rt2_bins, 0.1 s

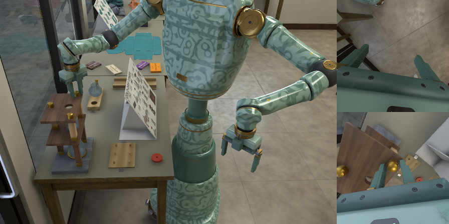R 478 -325 309, 0 0 -100, -100 -6 0, 34. L 330 420 290, 0 0 -100, 0 100 0, 110. Base. Camera 1099 753 1051, -62 -53 -58, -67 74 3

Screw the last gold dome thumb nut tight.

0 128 128 128 128 128 170 177 128 128 128 128 128 128 0 128 128 128
